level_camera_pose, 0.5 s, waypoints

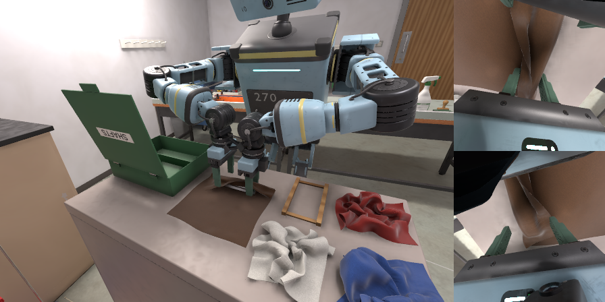R -27 385 598, 0 100 0, -48 0 -88, 80. L 62 403 549, 0 100 0, 48 0 88, 38. Base. Camera 420, -2 44 90, 100 5 0
R493596399500600500452500412080 L516601387500600500548500588038 B500500500

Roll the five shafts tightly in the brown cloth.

R492599398500600499452500412080 L516601387500600501549499587037
